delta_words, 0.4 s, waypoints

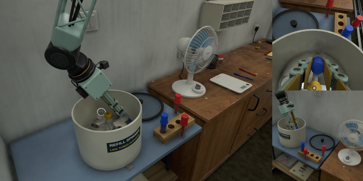R -76 476 623, 40 87 30, 61 0 -79, 29. Camera 658, 0 52 85, 100 0 0

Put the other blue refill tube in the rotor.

R right 1 tipaway 0 open 16
